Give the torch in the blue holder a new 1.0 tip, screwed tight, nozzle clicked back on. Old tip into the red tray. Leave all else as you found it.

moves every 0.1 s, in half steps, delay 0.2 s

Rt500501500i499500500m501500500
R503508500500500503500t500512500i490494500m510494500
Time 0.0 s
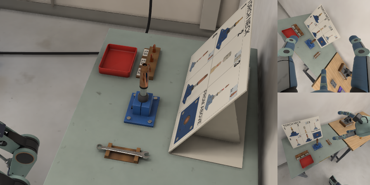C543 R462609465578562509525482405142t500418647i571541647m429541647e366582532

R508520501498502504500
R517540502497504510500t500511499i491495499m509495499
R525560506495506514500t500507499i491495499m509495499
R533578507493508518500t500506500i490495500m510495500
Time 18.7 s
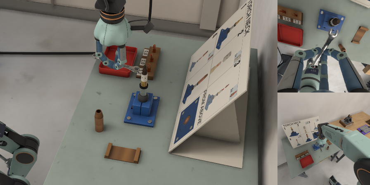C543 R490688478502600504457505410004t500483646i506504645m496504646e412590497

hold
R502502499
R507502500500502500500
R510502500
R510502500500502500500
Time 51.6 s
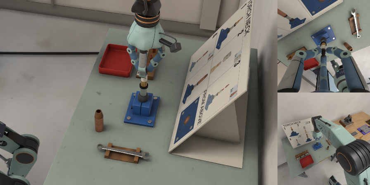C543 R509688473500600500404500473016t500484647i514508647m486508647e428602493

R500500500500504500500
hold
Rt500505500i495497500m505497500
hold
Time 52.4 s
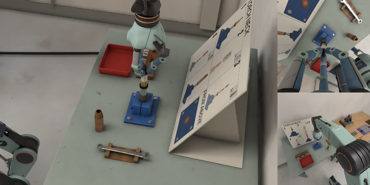C543 R510688473500600500400500503008t500487647i510506648m489506648e428602493

Rt500512494i487492491m514492491
Rt500513494i486492491m515492491
R500498500500492500500t500509496i491495495m510494494
R500498500500454500500
R500498500500412500500i491494495m510493494
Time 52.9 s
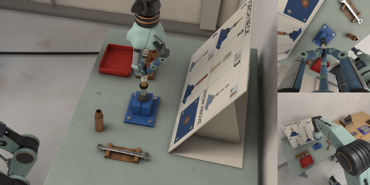C543 R510688473500600500400500502006t500488647i509505646m491506647e428602493

R500498500500394500500i491493494
R500498500500388500500t500509495i490491493m513494492
R498498501500388500500t500510495i489490493m515494492
R498498501500388500500t500511494i489490492m515494491
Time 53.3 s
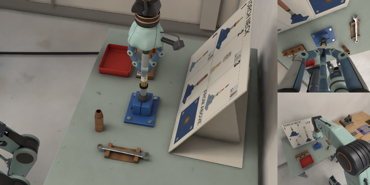C543 R510688473500600500418500442005t500489646i508506646m490504647e428602493

R498498501500390500500
R498498501500388500500
R498498501500388500500i488489492
R498498501500388500500
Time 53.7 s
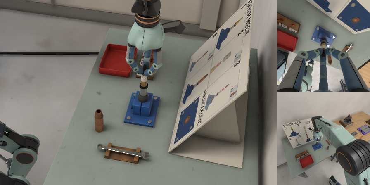C543 R510688473500600500488500401005t500489646i508506646m491504646e428602493

R497498500500388500500
R497498500498388501500
R497498500498388501500
R497498500500390500500t500510495i488488491m515495492
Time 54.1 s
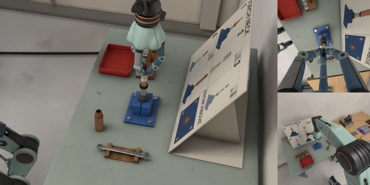C543 R510688473500600500566500425005t500489646i508506647m491504646e428602493

R497498500500388500500
R497498500498388501500
R497498500498390501500
R499498498501390502500
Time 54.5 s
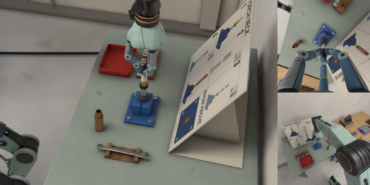C543 R510688473500600500600500498005t500490646i508506647m491505647e428602494

R499498498501388502500
R499498498498388501500
R497498500497390500500i489487490
R497498500500388500500
